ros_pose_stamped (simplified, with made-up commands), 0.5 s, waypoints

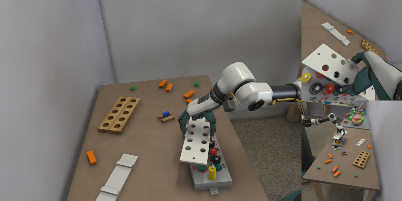R 646 -241 129, 0 0 -100, 80 -60 0, 72, tips 15 4 125, 23 91 125, 6 91 125, -10 42 56, -22 42 51. Base. Camera 961 295 667, -24 -80 -55, -93 35 -10
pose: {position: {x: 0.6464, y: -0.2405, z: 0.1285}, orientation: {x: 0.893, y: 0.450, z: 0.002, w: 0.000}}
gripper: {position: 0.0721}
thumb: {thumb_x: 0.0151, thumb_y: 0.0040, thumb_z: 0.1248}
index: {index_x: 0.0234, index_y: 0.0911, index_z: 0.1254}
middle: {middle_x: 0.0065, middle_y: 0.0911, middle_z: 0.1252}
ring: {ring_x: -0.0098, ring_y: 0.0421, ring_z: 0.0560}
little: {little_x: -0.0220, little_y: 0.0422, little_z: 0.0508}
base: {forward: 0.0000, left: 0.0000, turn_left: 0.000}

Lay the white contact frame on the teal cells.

pose: {position: {x: 0.6485, y: -0.2393, z: 0.1274}, orientation: {x: 0.893, y: 0.450, z: 0.001, w: 0.000}}
gripper: {position: 0.0571}
thumb: {thumb_x: 0.0161, thumb_y: 0.0244, thumb_z: 0.1234}
index: {index_x: 0.0227, index_y: 0.0804, index_z: 0.1258}
middle: {middle_x: 0.0063, middle_y: 0.0802, middle_z: 0.1242}
ring: {ring_x: -0.0099, ring_y: 0.0423, ring_z: 0.0559}
little: {little_x: -0.0214, little_y: 0.0414, little_z: 0.0515}
base: {forward: -0.0215, left: -0.0087, turn_left: 0.012}
